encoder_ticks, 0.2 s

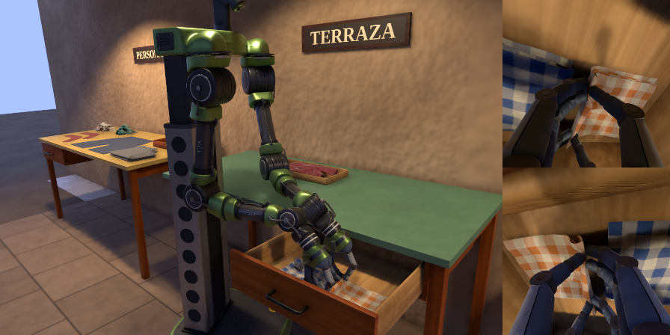R joints 10 -17 108 -16 -44 -155, 447 -306 689, 16 -3 -99, -88 45 -16, 0, tips 0 -11 146, 12 6 147, -12 5 147. L joints -52 20 67 -37 -50 -125, 495 -200 689, 15 -6 -99, 97 -21 16, 0, tips 0 12 145, 12 -5 146, -12 -5 147. Torso joints 557. Base. Camera 615 -1296 1355, -35 90 -26, 94 35 -4
2158,1858,3277,1864,1545,287,0,0,-11,146,12,6,147,-12,5,147,1462,2272,2807,1626,1477,623,0,0,12,145,12,-5,146,-12,-5,147,557,0,0,2048

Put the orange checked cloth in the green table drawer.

2156,1858,3277,1863,1540,288,0,0,9,136,12,-7,140,-12,-11,139,1462,2270,2809,1629,1474,618,0,0,-6,136,12,8,140,-12,10,140,557,0,0,2048
